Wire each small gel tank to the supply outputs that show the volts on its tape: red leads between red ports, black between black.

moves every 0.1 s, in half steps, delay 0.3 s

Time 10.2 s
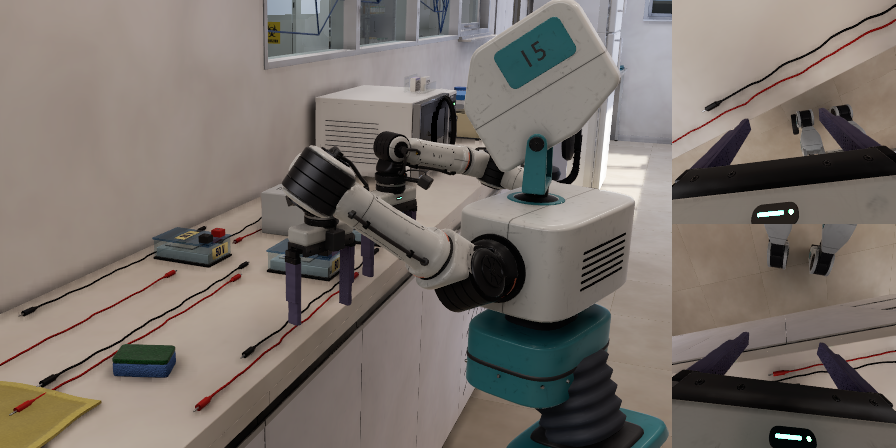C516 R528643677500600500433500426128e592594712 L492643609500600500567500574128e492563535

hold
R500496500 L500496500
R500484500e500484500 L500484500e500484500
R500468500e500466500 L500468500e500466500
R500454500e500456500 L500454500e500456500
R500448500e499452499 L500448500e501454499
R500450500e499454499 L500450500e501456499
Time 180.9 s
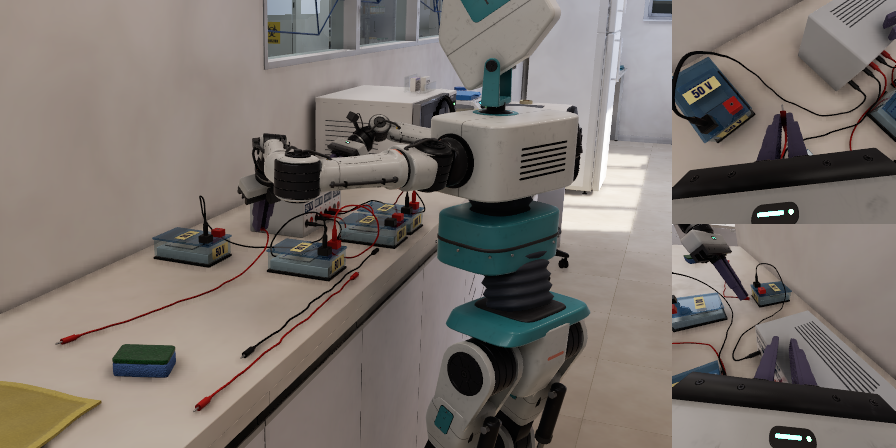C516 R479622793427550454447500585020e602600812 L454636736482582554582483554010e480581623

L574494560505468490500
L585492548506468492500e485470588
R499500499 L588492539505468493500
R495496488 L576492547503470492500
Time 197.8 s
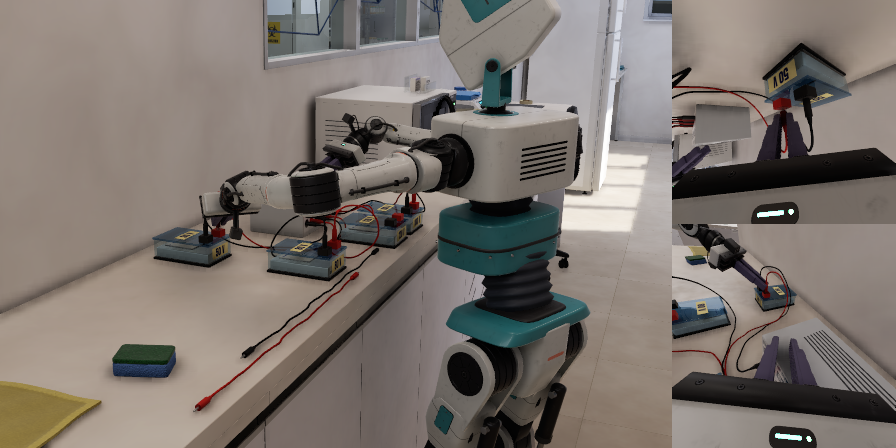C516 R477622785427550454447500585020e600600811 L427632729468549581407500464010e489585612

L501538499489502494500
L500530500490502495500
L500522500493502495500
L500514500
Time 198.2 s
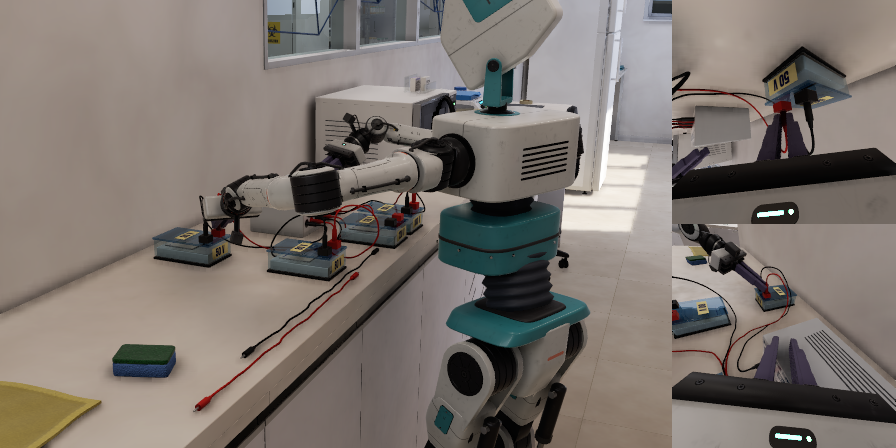C516 R477622785427550454447500584020e600600811 L427633729467548582407499463010e488585613

L500510500495500497500
L500508500
hold
hold
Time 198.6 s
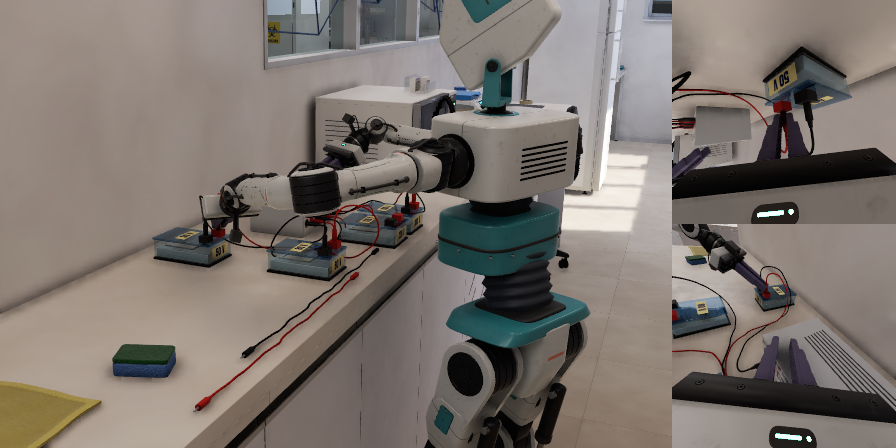C516 R477623785427550454447500585020e600600811 L427633729469550581407500464010e488585613

R504490499502500496500 L500508500499500499510
R510480499505502490500 L500508500499500499507
R517472498508502485500
R524468494510502481500
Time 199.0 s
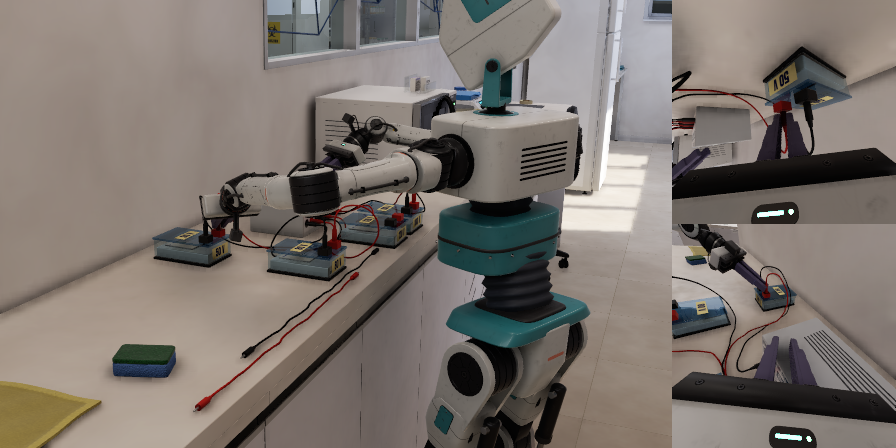C516 R477622785427551454447500585020e600600811 L427633729468550581407500464010e488585613

R532464491511502479500
R537464491513502478500
R543470491513502475500
R546476489514504474500 L501498499
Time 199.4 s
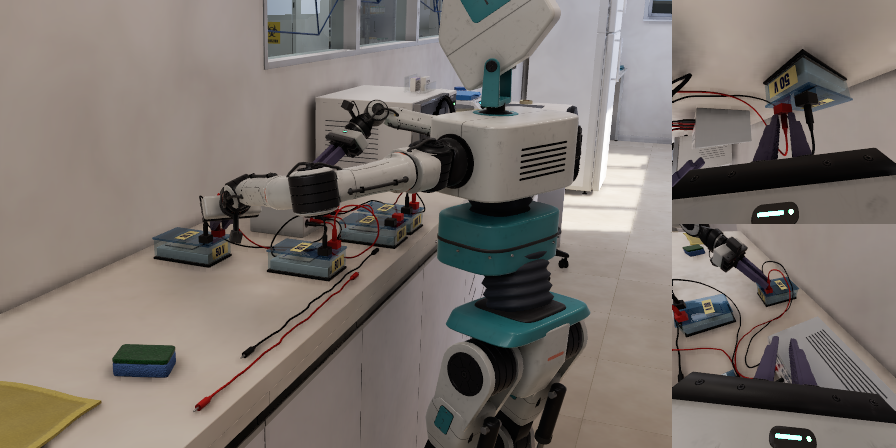C516 R481616784433562459448501585020e600591812 L427634729469550580407500464017e488585613

R550484488514504474500 L508486485
R553488488513502475500 L514474474499502501500e528514475
R558494487512502474500 L516466473493506504500
R559498485512502474500 L514466477487512506500
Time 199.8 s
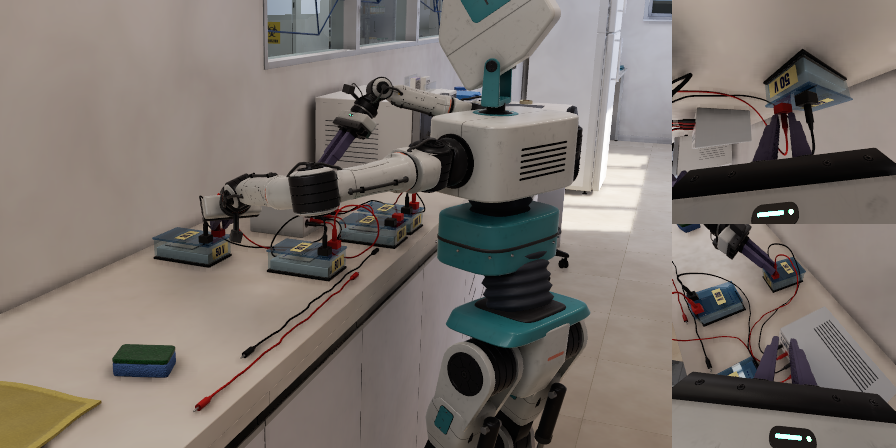C516 R491609782445577468451501587020e600579813 L428634729469551580407500464017e488585613

R558500484513502475500 L513468481481518509500
R558498484513502475500 L509470486477522513503
R559500485513502475500 L506470489475522514500
R559500485513504475500 L508470491475522514500
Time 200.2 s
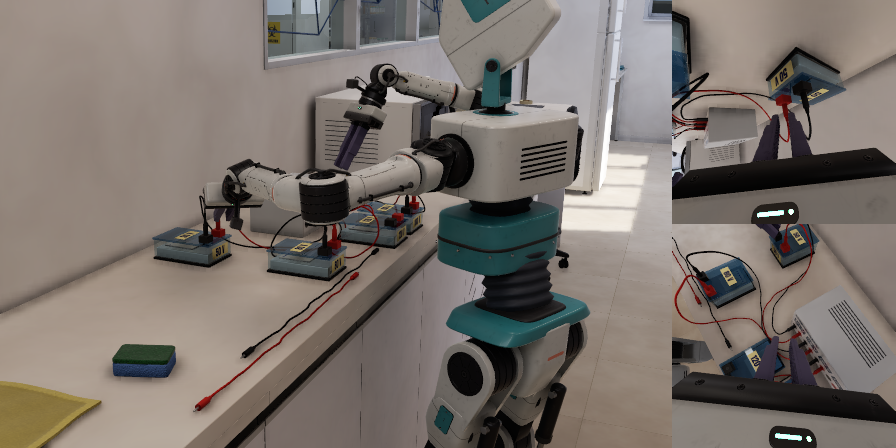C516 R503608779460589476453502588020e601570812 L431626723472555579405494470017e493587608

R559500485512504474500 L506470489475522514500
R561500484513502472500 L505470488475522514500
R559500485514502474500 L501474486475522514500
R559498485513502475500 L498474486475522514500
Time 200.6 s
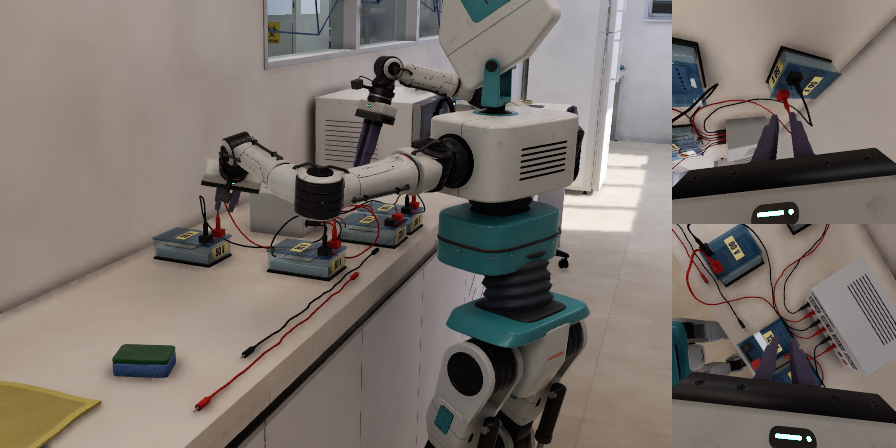C516 R516608776477596487456502590020e601562810 L433620720478567571403480489020e490586610

R561500484512502474500 L497474487474522515500
R559500485513504475500 L494474487474522515500
R552500486511504477500e497466481 L490476485474522513500
R546498489508502479500e499458477 L490478485478520511500
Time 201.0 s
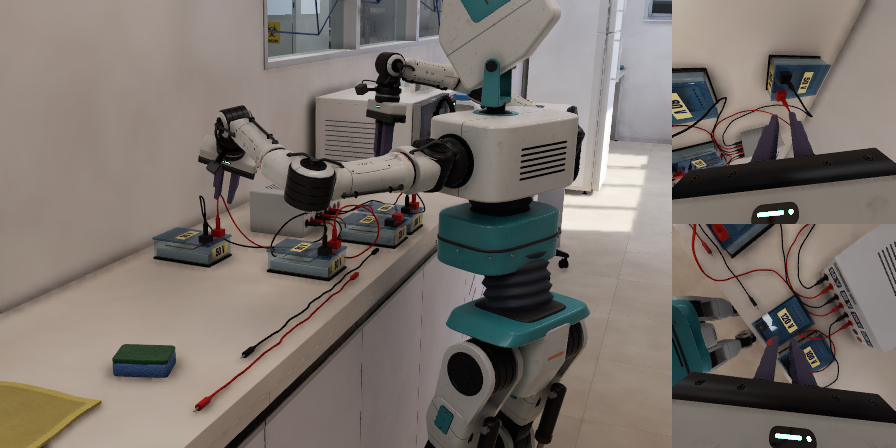C516 R530608772496600497458501591020e599557807 L433613717481577561405469510020e486583615

R537498491507502483500e500468482 L489484488482516510500
R527500492506500489500e498478486 L489488491485512508500
R513500497503500495500e498488491 L495492497491506505500
R504500499 L499498499
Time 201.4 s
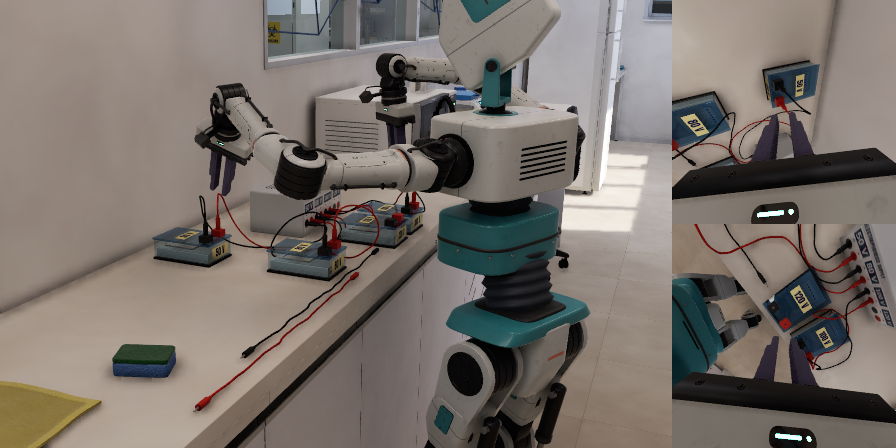C516 R541608770512599505460500592020e598550803 L431608714482585549412464531020e481579622

L500500500500500500500
hold
hold
B500500505
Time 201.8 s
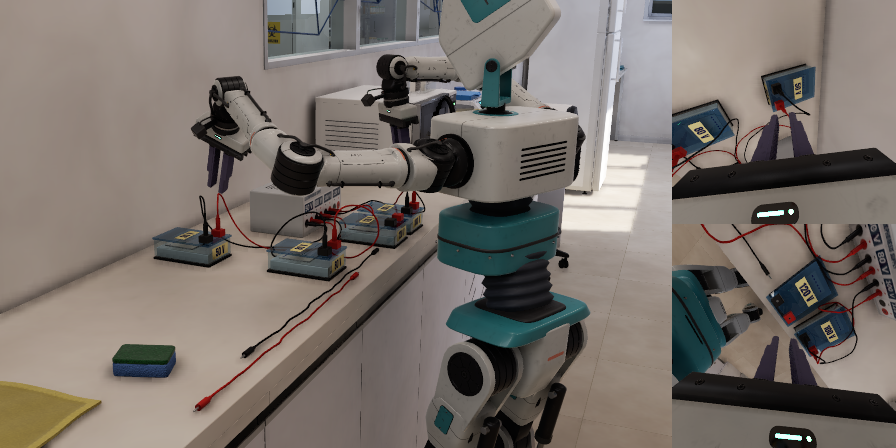C516 R544608769516599507460500592020e598547801 L430607713482587545415463537020e480577624

B500500514
B500500525
R499500499 L500502497 B500500536
B500500545
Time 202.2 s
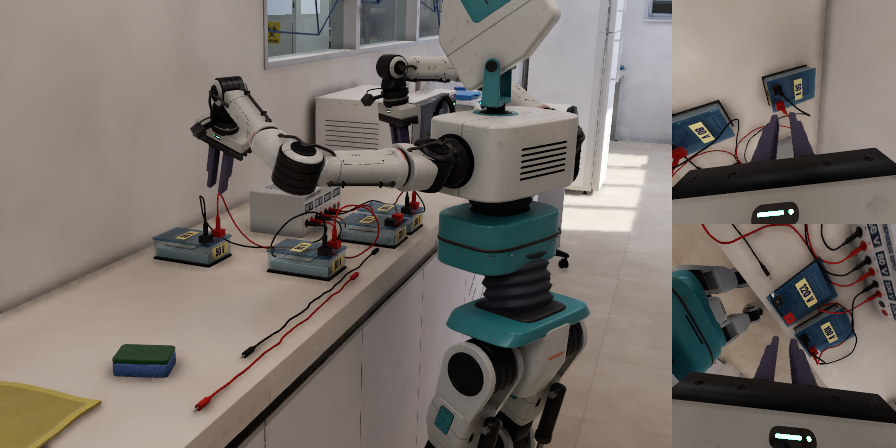C516 R543608768516599507459500591020e598547801 L430607711481587545414463536020e480577624

R499500499 L500500497 B500500553
B500500560
L500500497 B500500566
B500500571
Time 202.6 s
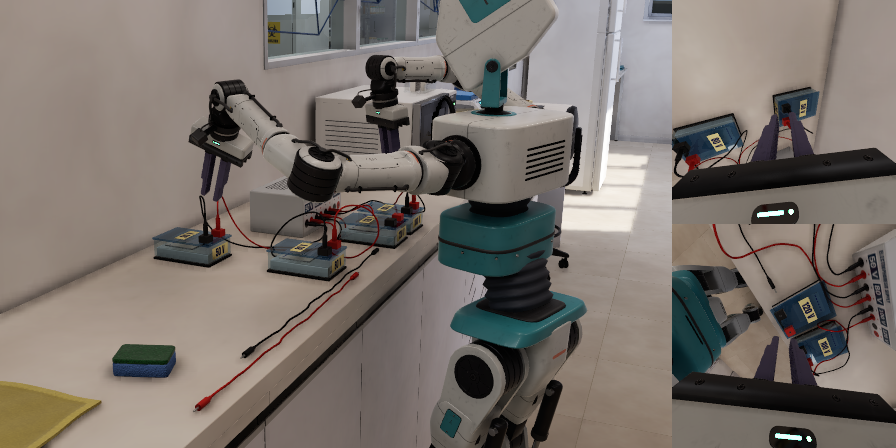C516 R534608761515599509449500586020e587547801 L429607691476587543411463525020e488577611

B500500575
B500500577
B500500578
B500500577
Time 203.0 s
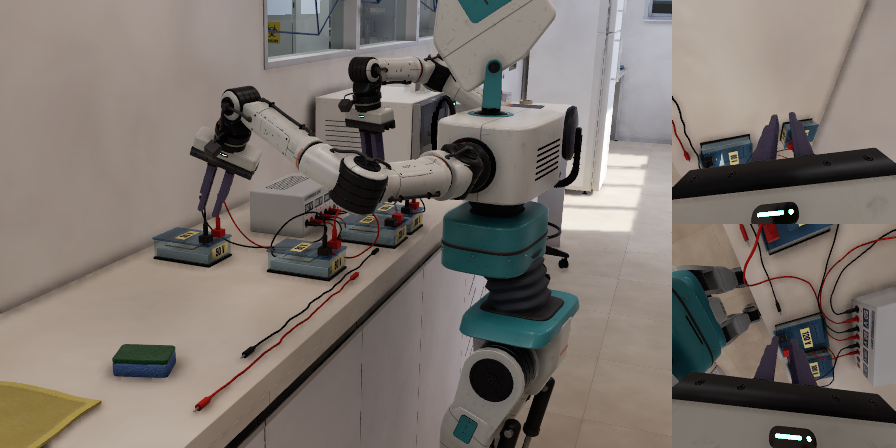C516 R522608746513599511432500573020e566547796 L434607655468587537407463506020e508577591

B500500575
R500500500 B500500572
B500500568
B500500562
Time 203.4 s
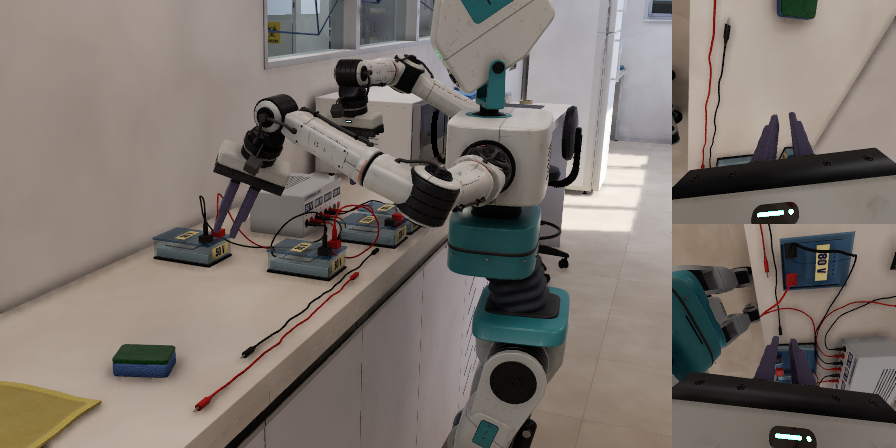C516 R512608726510599514417500555020e543547785 L448607617460587528408463484020e535577572

B500500554
B500500546
L499500501 B500500537
B500500528
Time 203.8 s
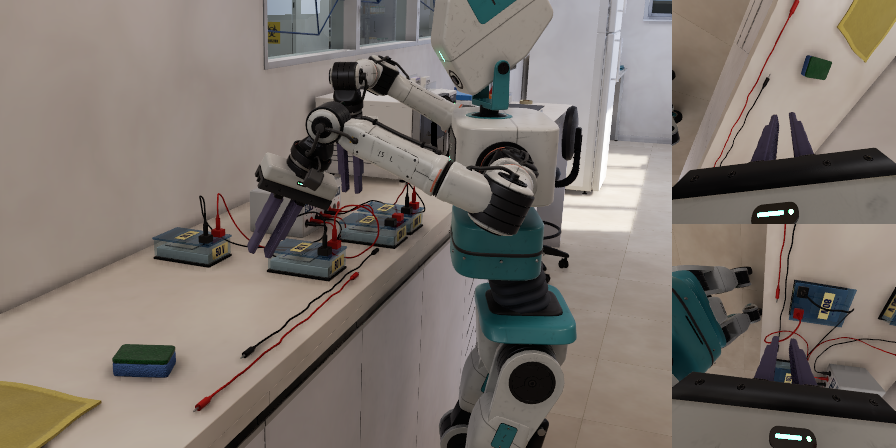C516 R508608708507599516407500537020e525547771 L467607588455587520414463466020e562577561

L499500501 B500500518
R500500503 L497500503
hold
hold
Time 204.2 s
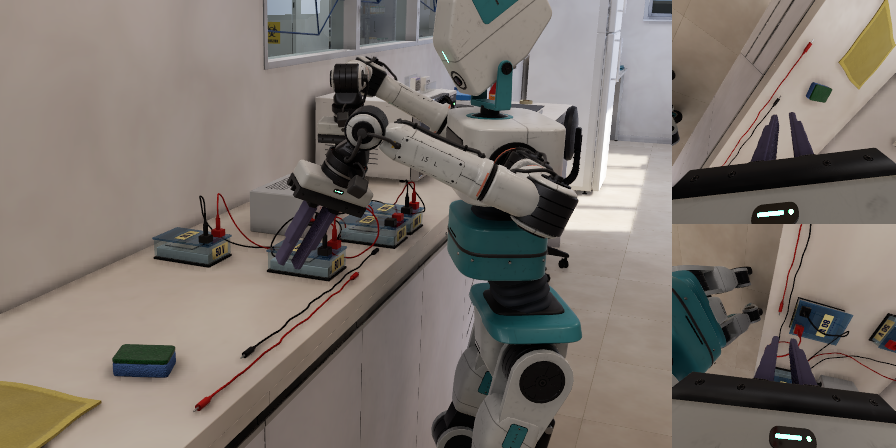C516 R507608698505599516404500527020e517547761 L479607574453587515418463457020e579577558

hold
hold
R502504496501500499500 L493506493495504497500
R503510492504500499500 L487514485488510495500
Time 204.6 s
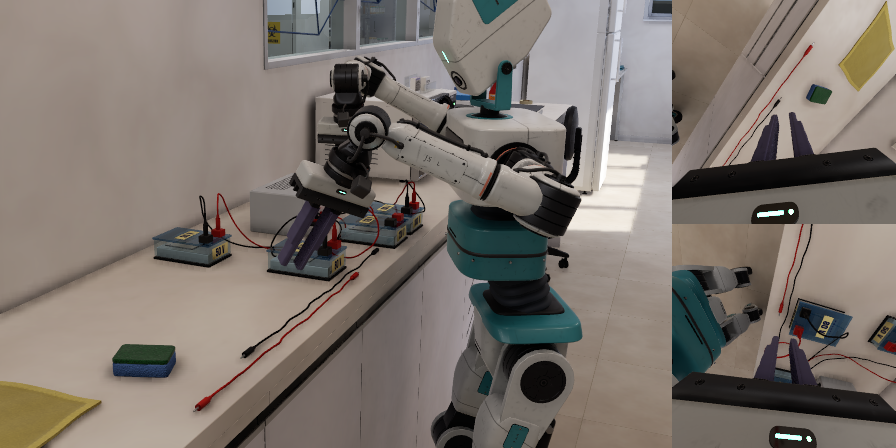C516 R507608698505599516404500527020e516547761 L479607574453587514418463457020e580577558

R504514489504500499500 L477524477483514493500
R507516486507500499500 L474530470479518492500
R508522485509500498500 L471532467475520490500
R508526482509500498500e501498465 L468532464472522490500
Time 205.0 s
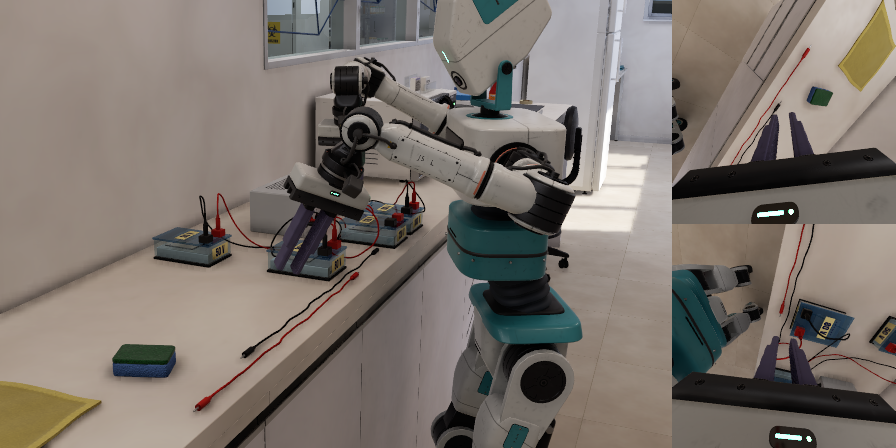C516 R507609697505598518404500527020e516547759 L477609572456589511415463463020e577576558

R507530483509502498500e507490459 L468534464472522490500
R508534485511502498500e504500459 L468534464472522490500
R507538486513500497500e498514459 L468534464474520488500
R503542492512500495500 L467532465475520490500
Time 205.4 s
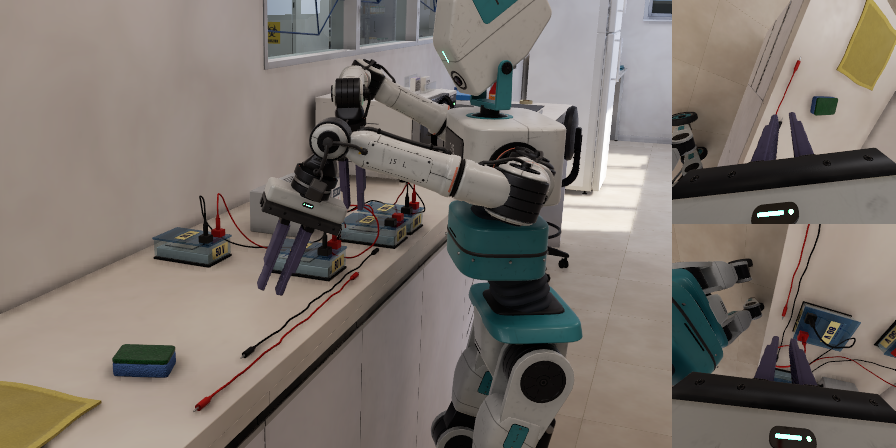C516 R509614693507597524404500527020e515548752 L470616565464593501408465484020e568573560

R502544496512502495500 L468532467474522491500
R501544499511502498500 L468532467474522491500
R500544503511500498500 L468532464472522490500
R500540506511500498500 L468532464472522490500
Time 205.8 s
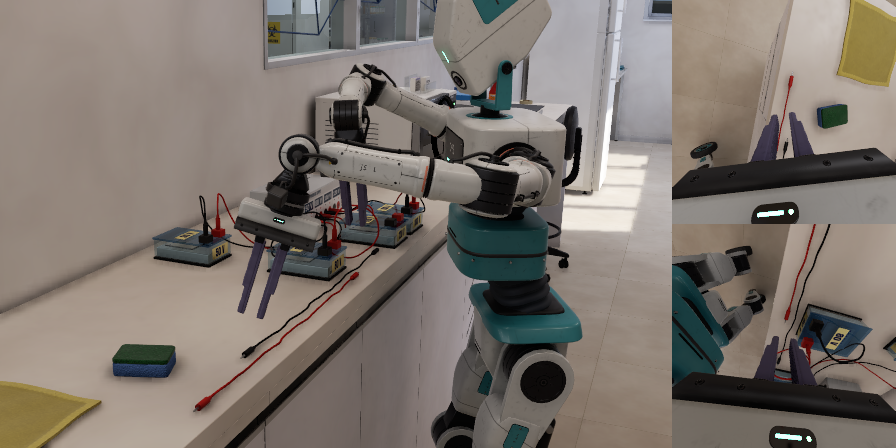C516 R510623691510594533404501528020e515550743 L463624557471595487404472506020e558572564

R500536506510500496500 L467534465474520491500
R500534503509500498500 L468534464474520491500
R500530503507500499500 L470532466474522491500
R500524503507500499500 L471528470476520491500
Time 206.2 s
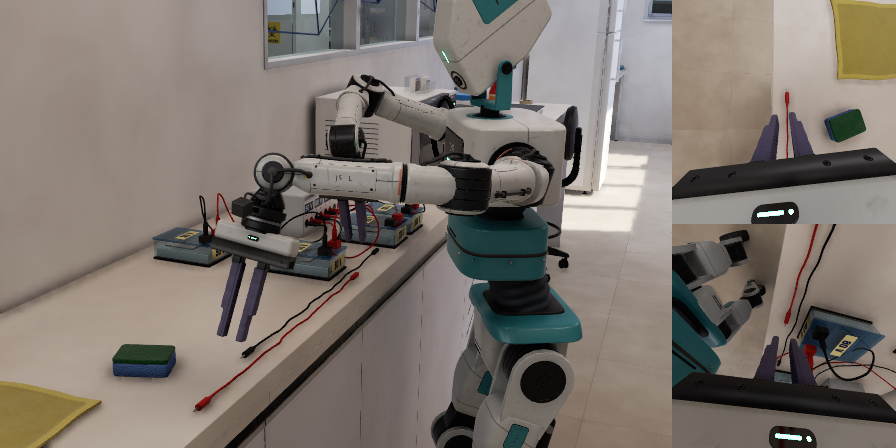C516 R510632691512590542404500529020e514556737 L456631549476593473405483527020e549572569

R500518503504500499500 L477522477481514493500
R499514501504500499500 L485516484486510496500
R499508501 L491508490493506498500
L496502496497502500500
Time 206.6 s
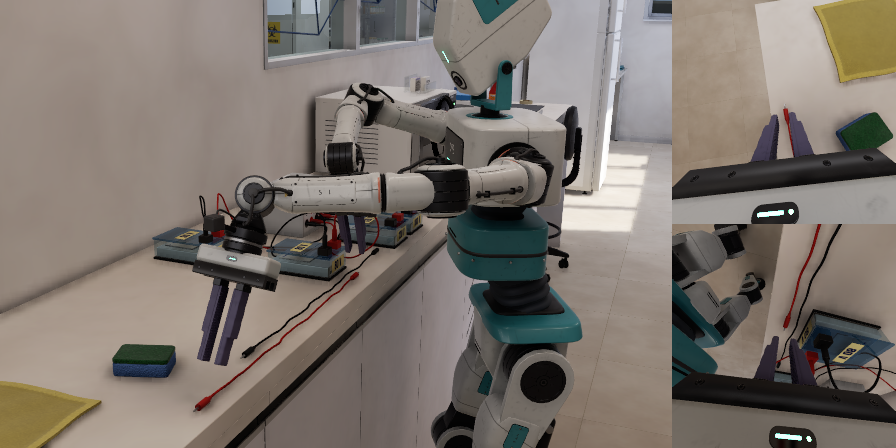C516 R510638692514587547404500529020e513561733 L449638542477589460410496543020e541575574

R500500500
L500500500500500500500
hold
L500500500
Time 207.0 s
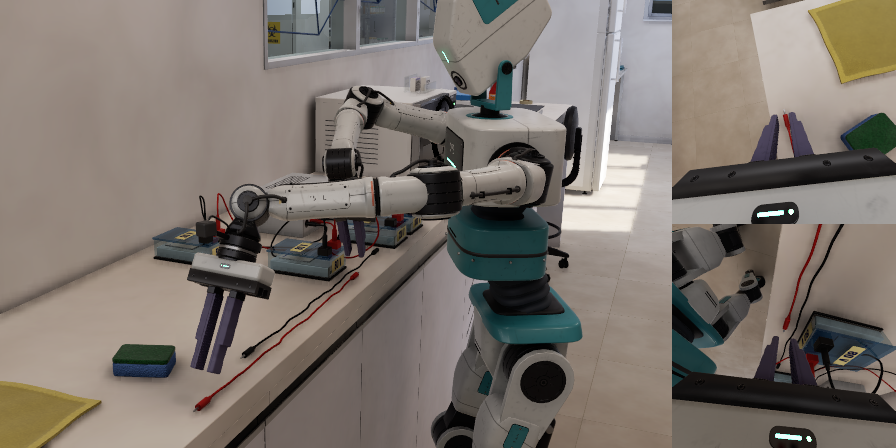C516 R510640692514586548404500529020e513562731 L448640540477587456412500547020e538576576

R500502500 L500502500
R500518500500502500500 L499516499500498500500e498500504
R500536497500504500500 L497534497500496500500e491508508
R499544496 L496544498500496500500e487516509
R500546497499502499500 L497546500
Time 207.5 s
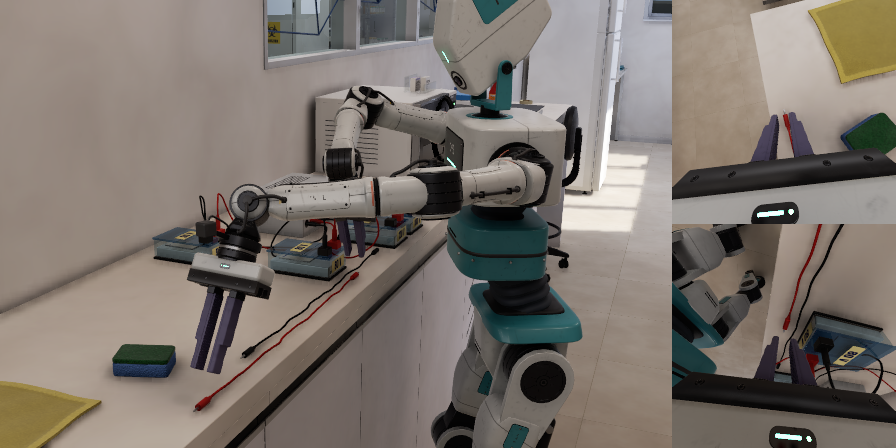C516 R510640692514586548404500529020e513562731 L448640540477587456412500547020e538576576

R501542499 L500542500500498500500
R500534500 L499534501
R500520500 L499520501
R500506500 L500506500
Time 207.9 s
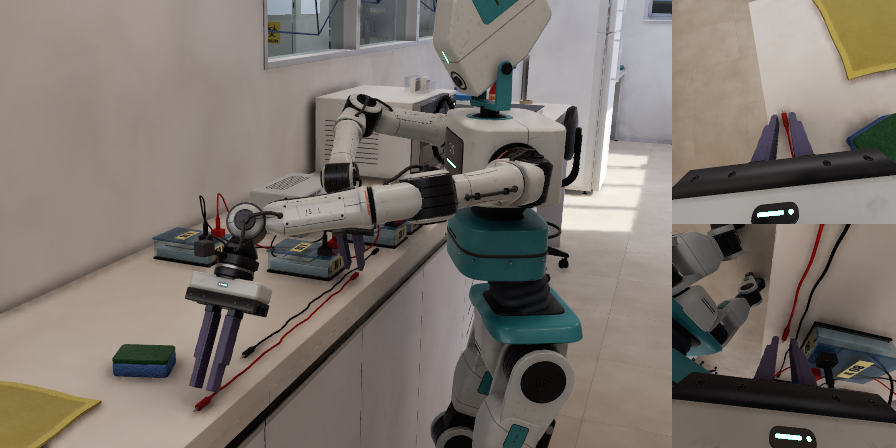C516 R510649692516586548405500531020e512567730 L447649540478587456411500545020e536579578

hold
R500500500500500500480 L500500500500500500480
hold
hold
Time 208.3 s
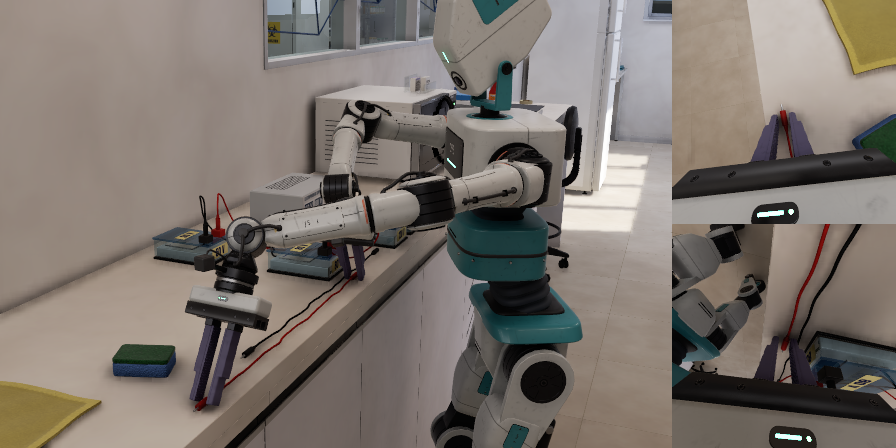C516 R510653692516587548405500531020e512570729 L447653540478587455410500544020e535581579

hold
hold
hold
hold
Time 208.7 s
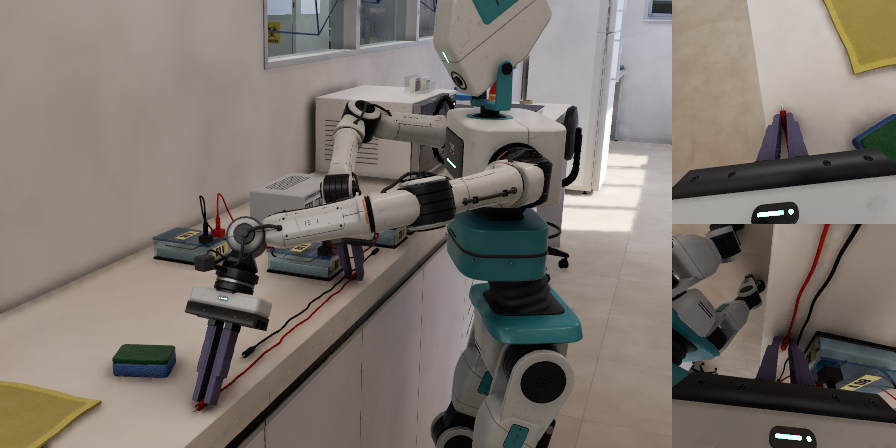C516 R510653692516587548405500531011e512570729 L447653540478587455410500544010e535581579

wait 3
R500480500499496501500 L503482500
R499454499497492500500 L505464503501500499500
R500428497496486501500 L508442506504500499500
R502412496494482500500 L511428506506500498500
R500400497494480500500e515438514 L514420507507500496500
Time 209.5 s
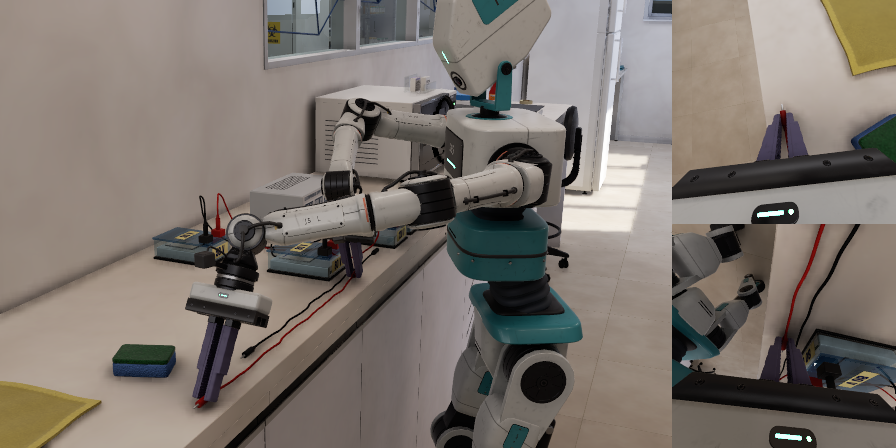C516 R510650692514587547404500529010e512569730 L447651540478587455410500544010e536581578

R499396496494480500500e525426513 L513418512507500496500
R499396499494480500500e532420512 L516416515506498495500
R495398507494478500500e539418517 L524418521506498495500
R487410530493476498500e539420541 L533422537512494495500
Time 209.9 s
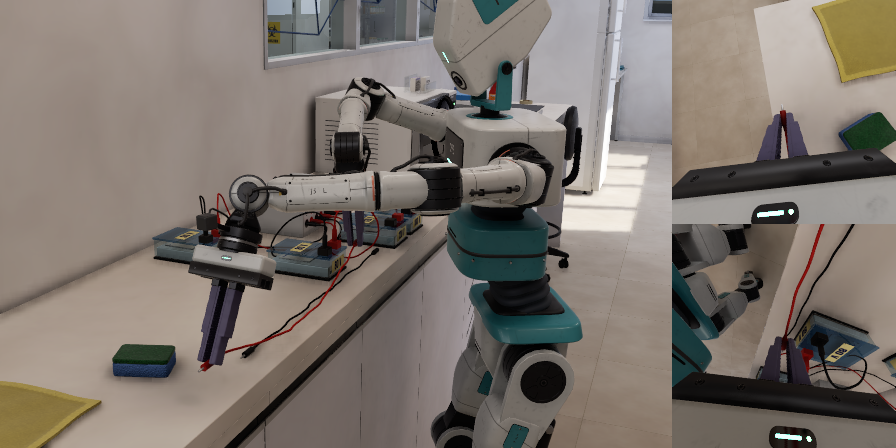C516 R510630691508589544401501515010e514557733 L450635542480589460410499544010e538575577

R480426555493476498500e531434566 L542426551519490494500
R473446578493478498500e517458589 L549436561520488493500
R468462590494480500500 L554446567522486491500
R465470593494480500500 L558452572522486491500e520474493
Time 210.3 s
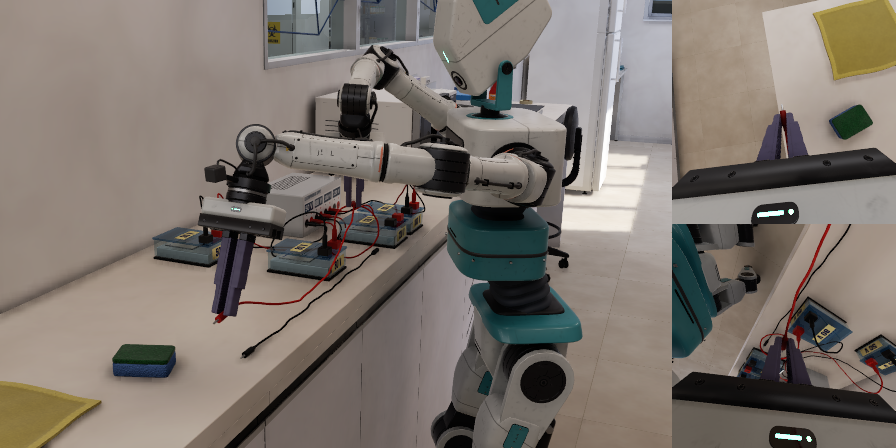C516 R508609695500592540400502498010e522539739 L456617548484593466409499541010e541567576

R465472593494480500500e527480597 L561456575523486490500
R468472590494480500500e534482590 L559458573522486491500
R471472585496482501500e527498585 L555460569520486493500
R475478568496486501500e517508568 L543468555517488493500
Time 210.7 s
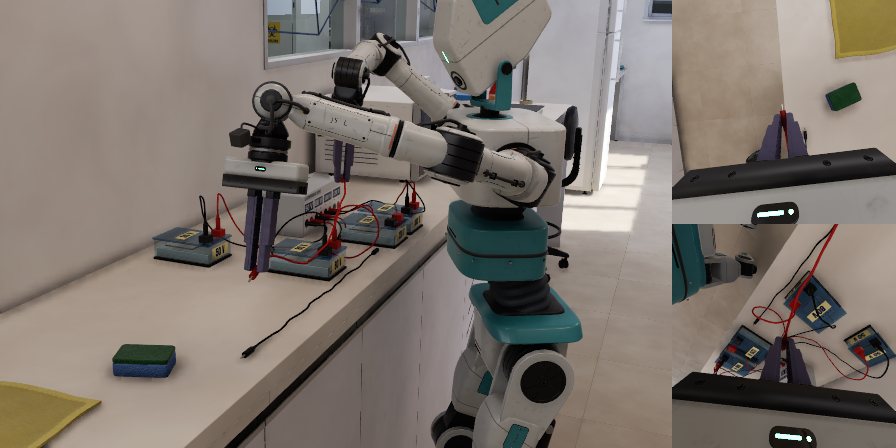C516 R501601715495594534402501481010e525533760 L468605563491598480405498532010e545561575

R481484548497488500500e513508548 L530476540513492494500
R490492525 L516490521
hold
L500500500501500499500
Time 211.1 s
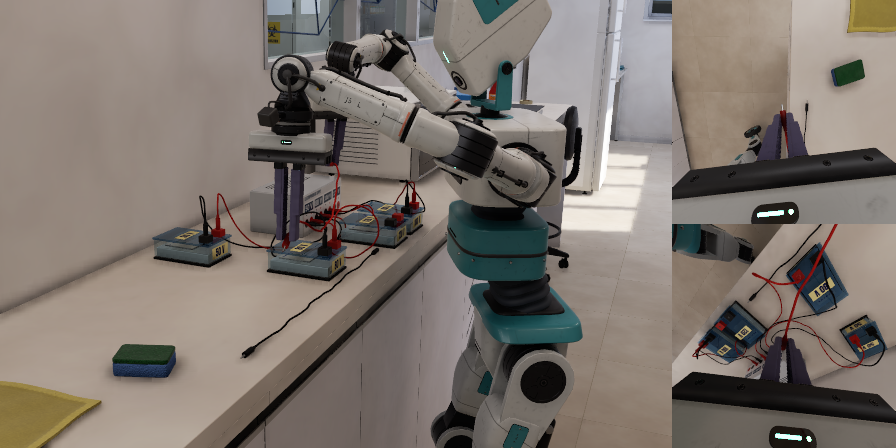C516 R495595731490595529405500469010e531532779 L479596576498600493403499523010e549558573

hold
hold
hold
hold
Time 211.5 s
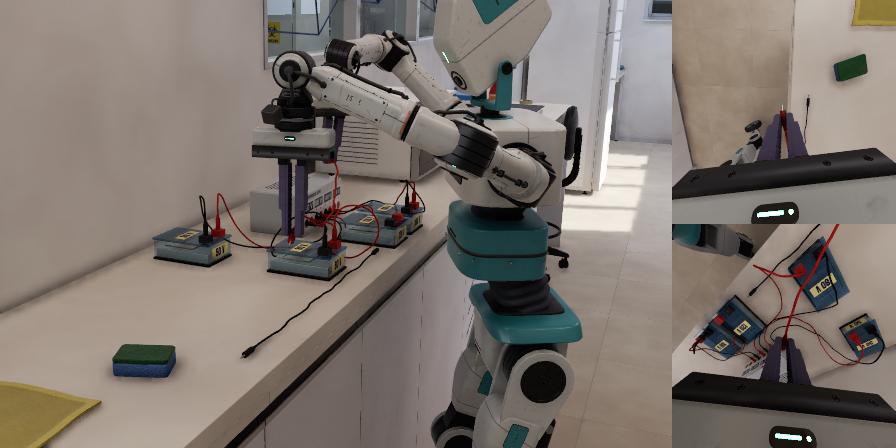C516 R494595733490595529406500467010e532533782 L480595578499600495403500522010e550558573

hold
B500500496
B500500485
B500500470
R500500503 L497500503 B500500457
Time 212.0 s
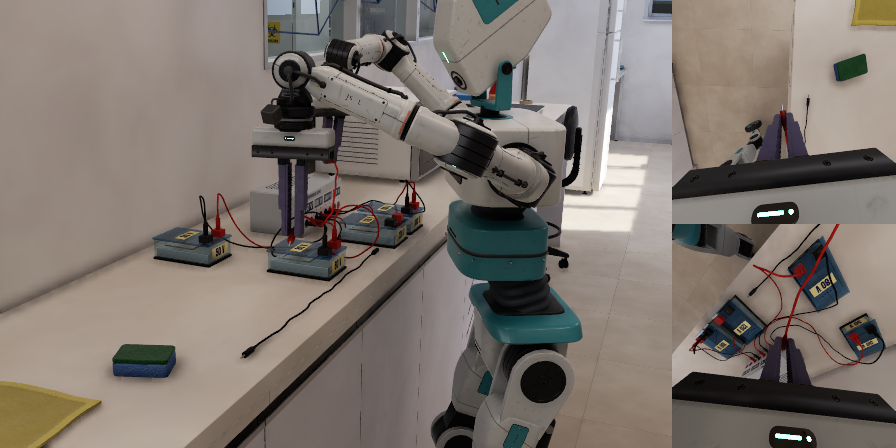C516 R494595733490595529405500467010e532533782 L480596578499600495403500522010e549557573

R501500504 B500500446
L500500503 B500500437
L500500503 B500500431
B500500428
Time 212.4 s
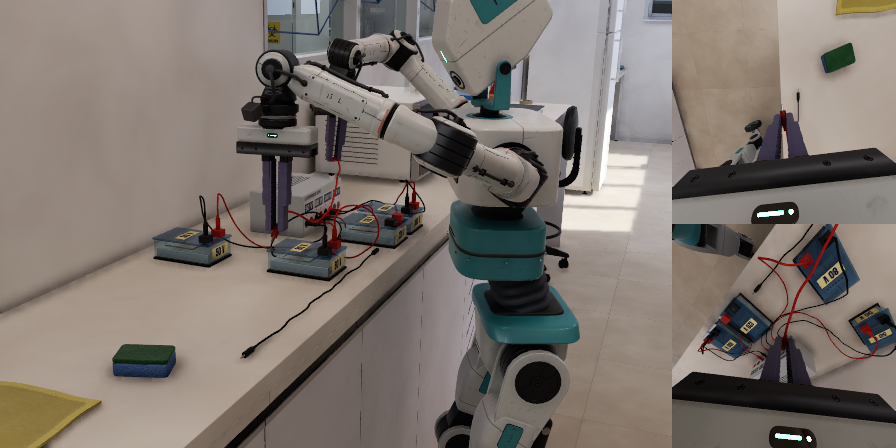C516 R498595742492595530403500475010e539533787 L471596588499600495405500530010e539558578

B500500429
B500500434
R500500500 B500500441
B500500451
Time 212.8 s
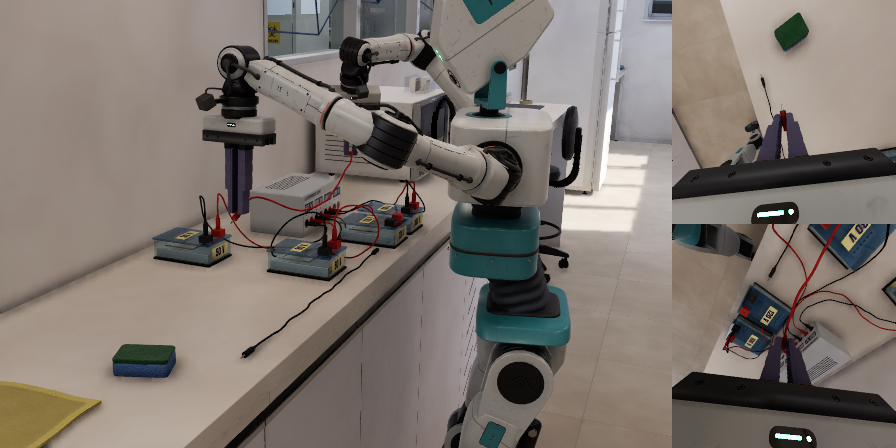C516 R510595762499595531400500496010e560533798 L451596618498600495413500549010e516557593

L500500497 B500500463
B500500476
hold
R497500497 L500500497
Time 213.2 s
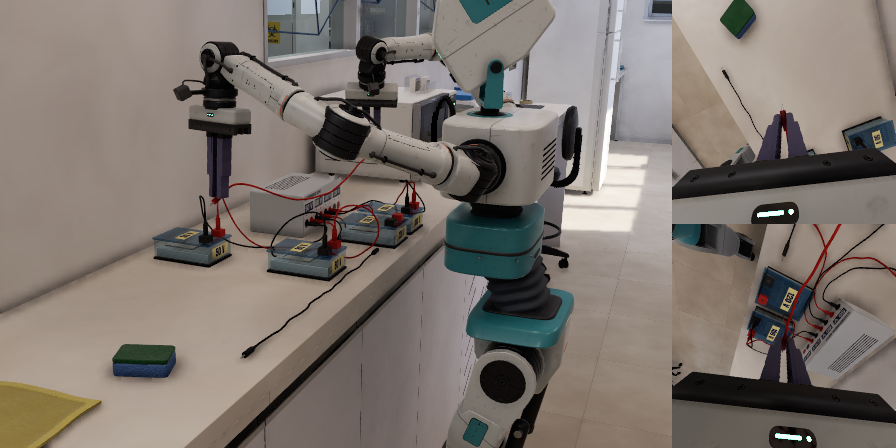C516 R523595778504595530401500514010e580533804 L440596646497600495424501564010e499557610

hold
hold
hold
hold
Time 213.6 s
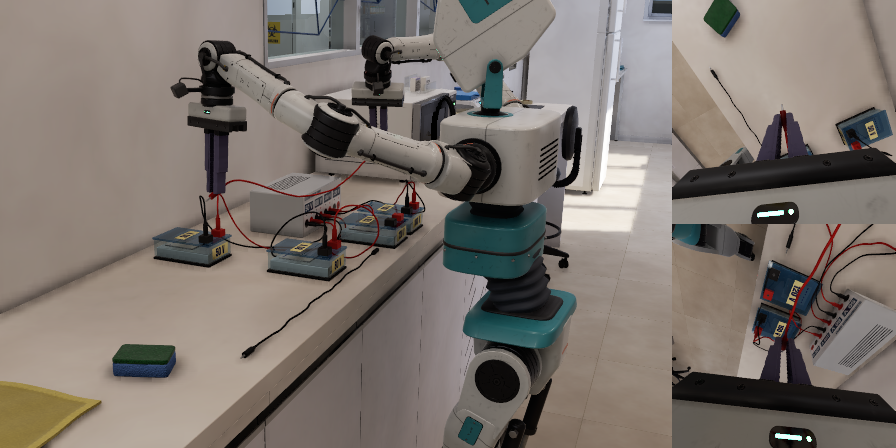C516 R527595781506595530402500518010e584533804 L438596653497600496426500568010e495558614

hold
hold
R503500516501494501500 L506502519501496499500
R506500534501486504500 L514504543504490499500
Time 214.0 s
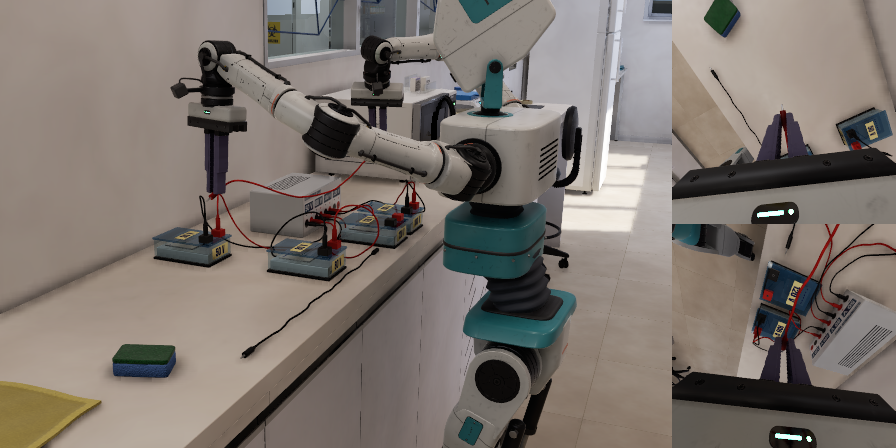C516 R527595780506595530402500518010e584533804 L438596652497600496426500568010e496558614

R509502556500478506500 L523506568509484498500
R513502569499474508500 L527508585510478496500
R514502576501472510500 L528510595512476495500
R515502580502470509500e575536549 L531512598512476495500e490494531
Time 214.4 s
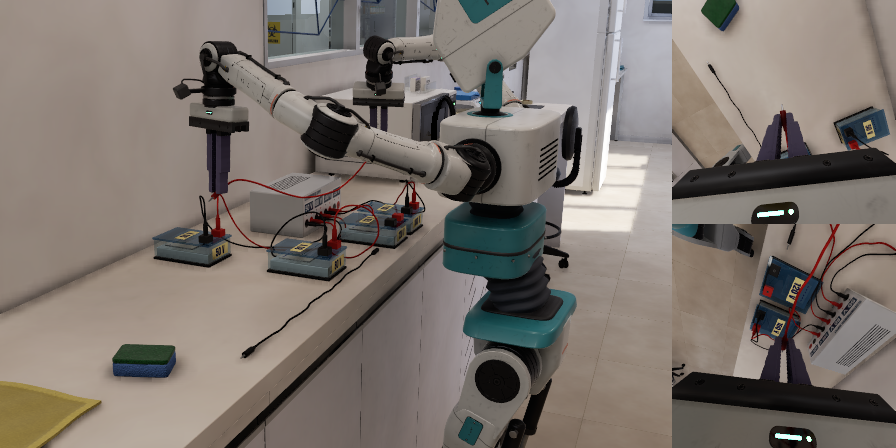C516 R527595784503595531401498513010e587534807 L439596657497600497424500565010e495558615

R516502582502468509500e578540543 L532510600512476495500e491492532
R515502580501468510500 L532508600513476497500e489496533
R515502580501468510500 L532510600513476497500e489500533
R515502580502468509500 L531512601513476497500e489500536
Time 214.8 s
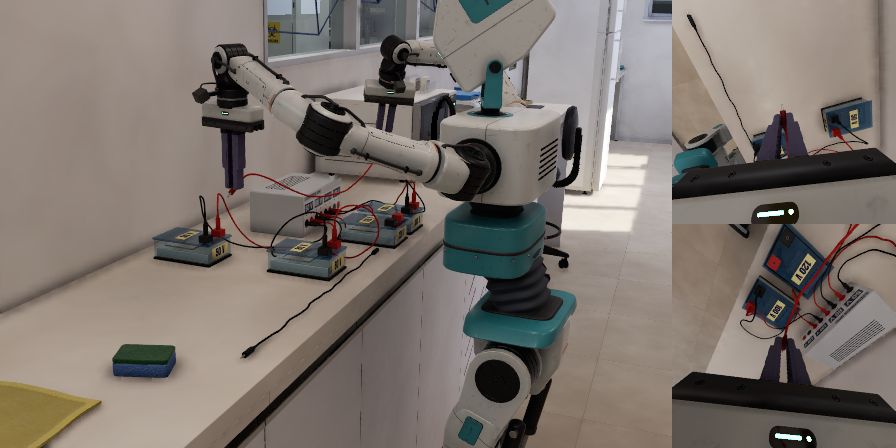C516 R530595800490595530401492492010e601541818 L445599677500600505414498551010e492557621

R515502580502470509500 L531512601512476495500e490498540
R515504580502470509500 L534510598513476494500e492498542
R512506577502468509500 L537512596514476495500e492500539
R510506571502466511500 L541512595513474497500e495500534
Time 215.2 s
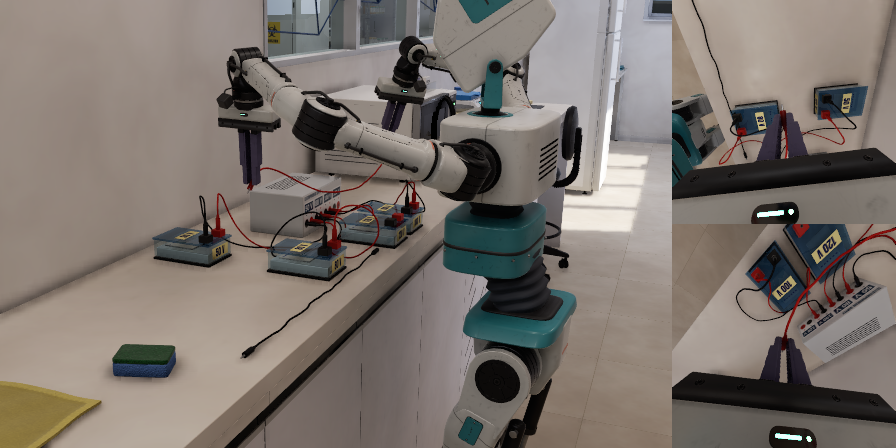C516 R534596818475593526407484467010e618553826 L453601699501599513406497534010e490557629

R504510565502466511500 L548514591513474497500e497498530
R502516560504468510500 L557516586514478495500
R498520549502478506500 L565518579519494491500
R495524539501488504500 L569518572525514489500
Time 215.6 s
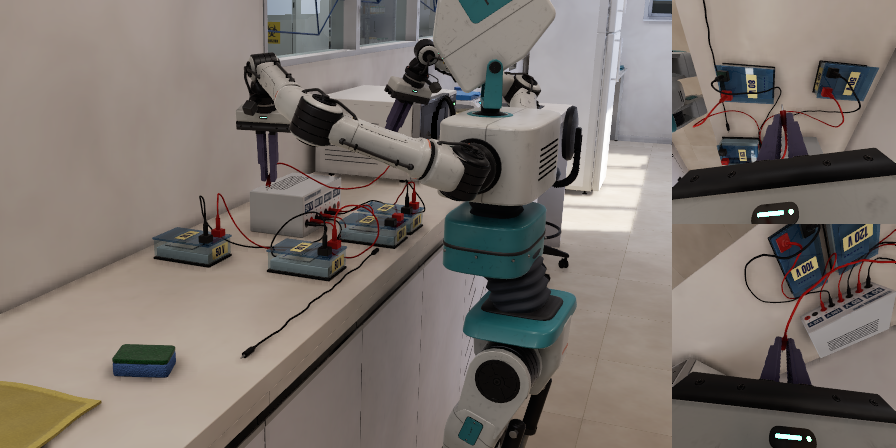C516 R536597835462591519419478446010e631564828 L461603721501597523401498515010e488556638

R491528529501494501500 L575520564528522489500
R487532522501496501500 L581522559528524489500
R484534515501496501500 L587522554526522490500e492532494
R482536510500494503500 L591524548526522490500e493532495
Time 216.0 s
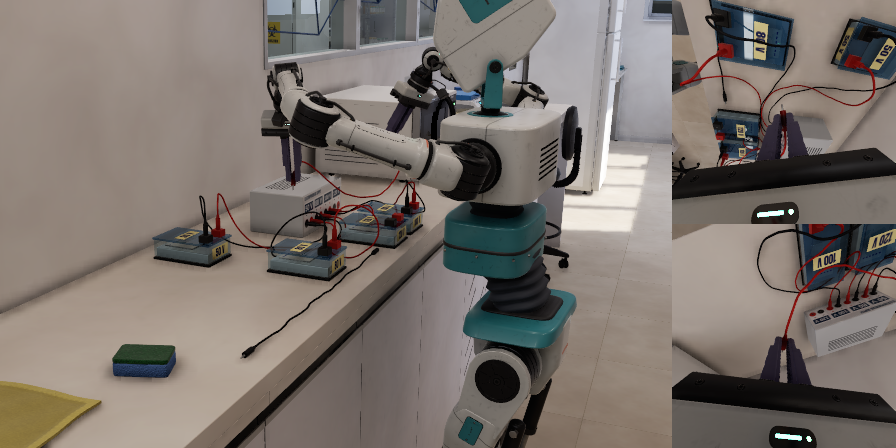C516 R536601846455588512431474432010e636570829 L475607739506593535401502510010e487559643

R479538503500494503500 L592520544526522490500e492540497
R475542496500494503500 L594516543525522489500e491544502
R471544485501492501500 L594512540526524490500e494538511
R469546477500488503500 L597506540526524490500
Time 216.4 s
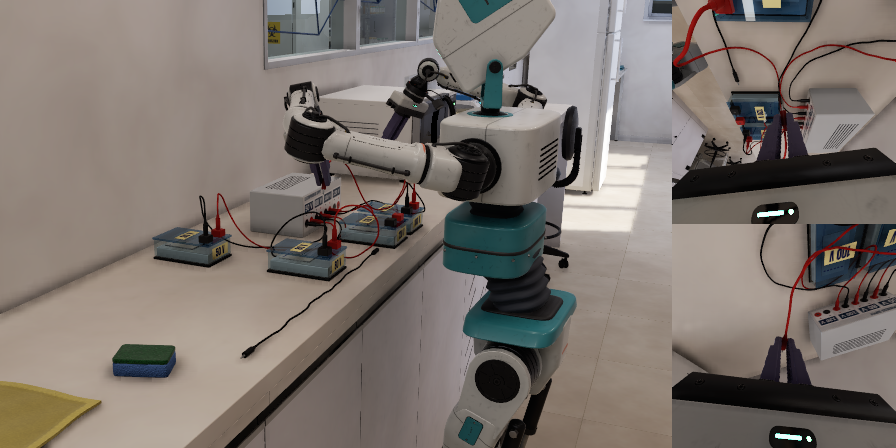C516 R533609850453588511434474430010e635572829 L494612751520584551404505528010e485566642

R464548465501482507500 L598498536526522490500
R460550455501476510500 L597492532525522489500
R458550449499472508500 L595486529525522489500
R458548446501474507500 L589484525523520490500
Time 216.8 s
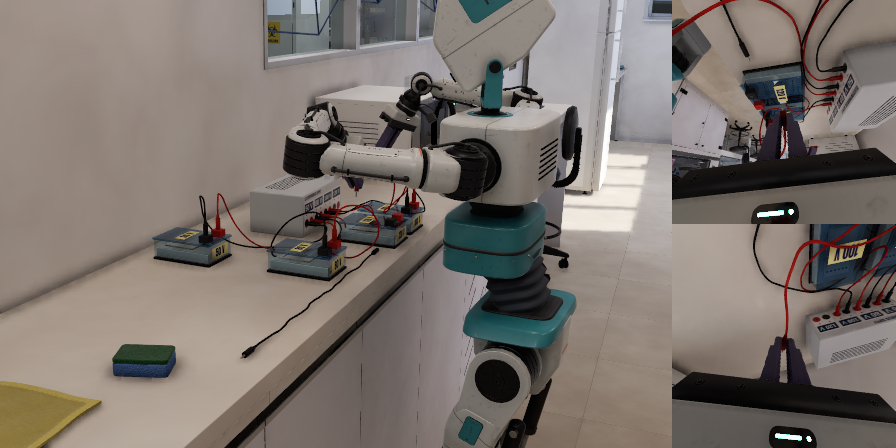C516 R527619847451587508439473425010e633573830 L515615760535571561411505545010e484575644

R466538455501480507500 L570486518517516493500
R477526467500486506500 L547490511512510495500
R487514482 L527494506507506496500
R495504491500498500500 L510498502
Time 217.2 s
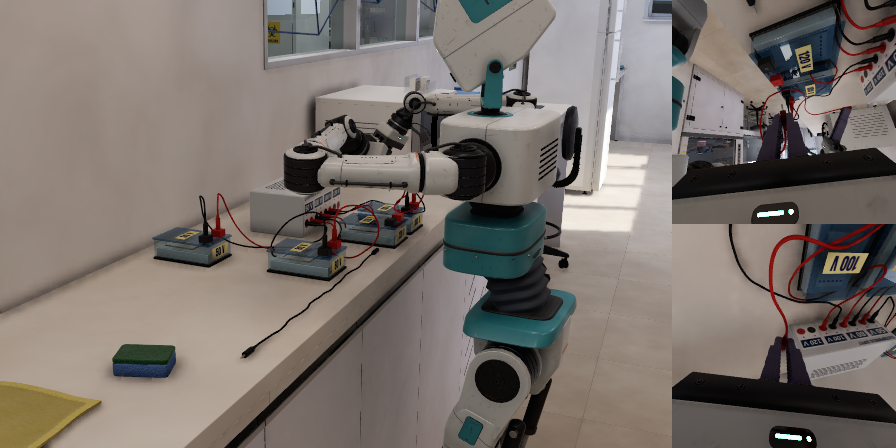C516 R517630837446584499456470415010e629574831 L536612766550556566420502560010e483584649

R497500497
L500500500
R500500500
hold
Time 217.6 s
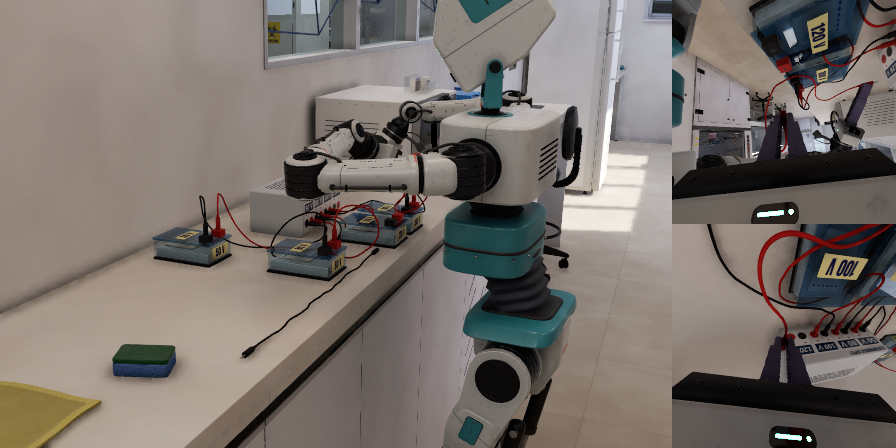C516 R514634832444583495463469412010e627575831 L543611768555550566423500564010e483587652

hold
R499506496e497494500 L496518504
R496514493e497494500 L490540509
R494520487 L485556510
R492526485 L487564509501500501500e504536502
